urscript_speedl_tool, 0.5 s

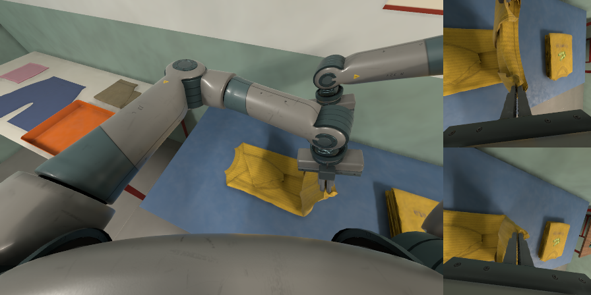R 412 458 361, 42 89 -17, 83 -46 -33, 4. L 326 457 155, 42 89 -17, 83 -46 -33, 5. Base. Head 0 56. Camera 715, 0 83 56, 100 0 0

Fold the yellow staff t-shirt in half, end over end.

speedl(in_tool([-0.002, -0.045, -0.018, -0.11, -0.01, 0.02]), a=5) # right
rq_move(253) # right
speedl(in_tool([0.002, -0.047, -0.019, -0.11, -0.02, 0.01]), a=5) # left
rq_move(242) # left
set_base([0.000, 0.000, 0.000])
set_head([0.00, 0.00])
